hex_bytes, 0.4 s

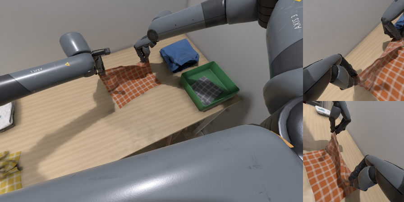R -39 538 518, 7 99 -14, -88 13 46, 0, tips 12 39 124, 23 47 124, 6 52 127, -13 47 120. L -236 519 426, 8 98 -16, 26 -17 -95, 0, tips 14 -39 124, 24 -51 125, 6 -52 126, -13 -48 121. Base. Camera 665, 0 89 46, 100 0 0

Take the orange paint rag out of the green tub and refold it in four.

7E48428D47DD7837B4FFF80080080080080080080080080080080080083D86C91586181F752FFF800800800800800800800800800800800800800800800
